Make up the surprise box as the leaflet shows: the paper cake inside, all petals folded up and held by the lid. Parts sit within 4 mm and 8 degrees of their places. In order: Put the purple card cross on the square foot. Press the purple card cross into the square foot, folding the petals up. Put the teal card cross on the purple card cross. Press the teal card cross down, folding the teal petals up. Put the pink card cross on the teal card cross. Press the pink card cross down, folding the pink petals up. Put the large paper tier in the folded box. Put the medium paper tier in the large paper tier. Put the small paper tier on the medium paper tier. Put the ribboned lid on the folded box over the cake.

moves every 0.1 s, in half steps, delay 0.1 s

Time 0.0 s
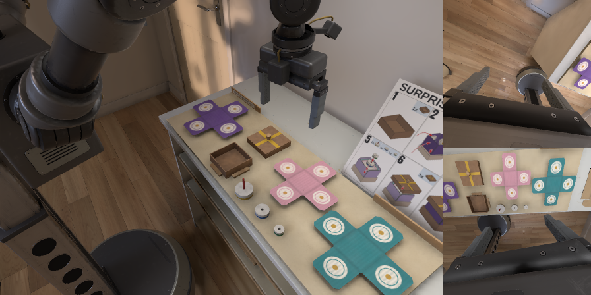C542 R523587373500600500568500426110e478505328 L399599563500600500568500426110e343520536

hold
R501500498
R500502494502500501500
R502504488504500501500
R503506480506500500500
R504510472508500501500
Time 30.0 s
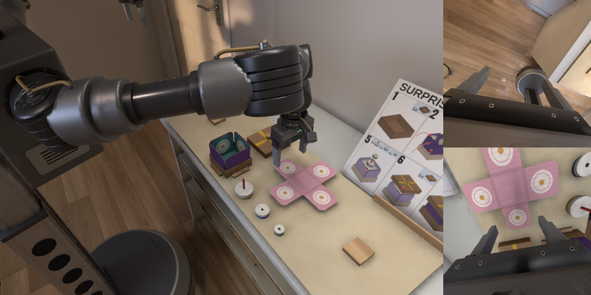C542 R532653407499600500416499447086e511557356 L399599563500600500568500426110e343520536

hold
hold
hold
R500514500
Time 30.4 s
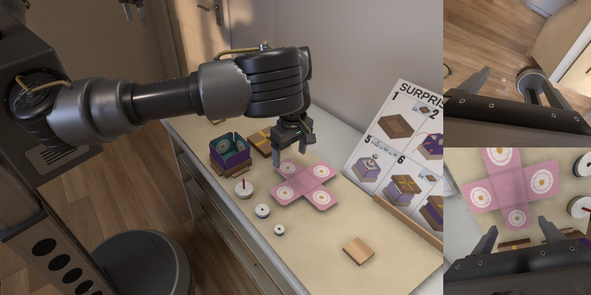C542 R532653407500600500415500447086e511558356 L399599563500600500568500426110e343520536

R499530502
R497546501
R498550499
R498544499
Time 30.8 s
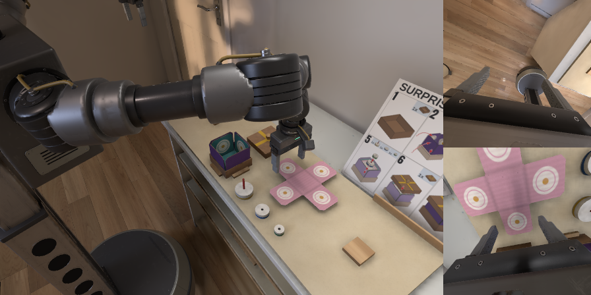C542 R532660407500600500415500447086e511561357 L399599563500600500568500426110e343520536

R500532500
R500518500
hold
hold
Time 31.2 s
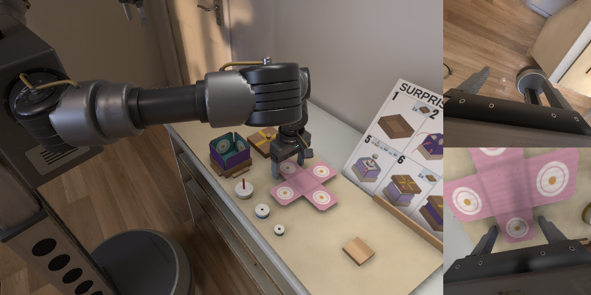C542 R532666407500600500415500447086e512565358 L399599563500600500568500426110e343520536

R498500499500500500471
hold
hold
hold
hold
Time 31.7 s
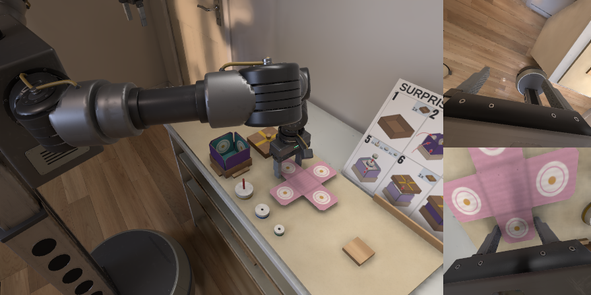C542 R532666407500600500415500447069e512565358 L399599563500600500568500426110e343520536

hold
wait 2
R500478500
R497456501
R487432506
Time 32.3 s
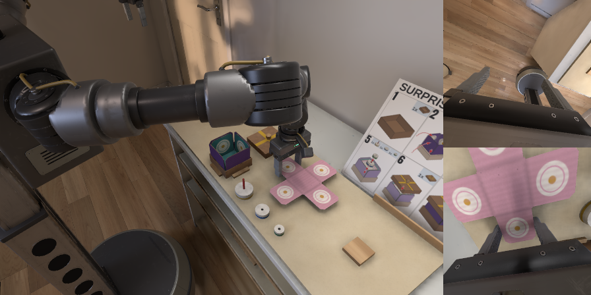C542 R532663407500600500415500447065e512564358 L399599563500600500568500426110e343520536

R472420513
R450420527
R430430536e493452513
R414448544
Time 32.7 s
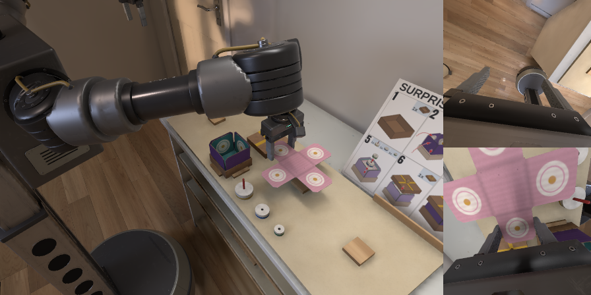C542 R524648411500600501415500447065e511556356 L399599562500600500568500426110e343520536

R406458549
R402466548
R402466548
R401466550e484454562
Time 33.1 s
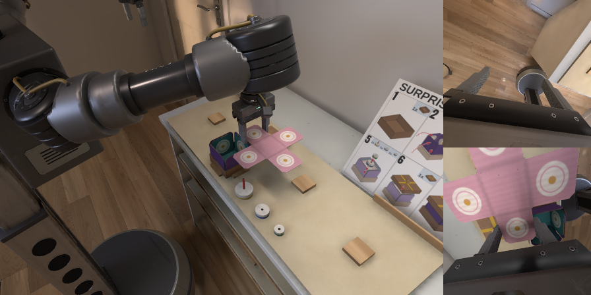C542 R508640419500600500415500447065e510550362 L399599563500600500568500426110e343520536

R404470548e479450569
R410486544e482470568
R422506540
R446534527
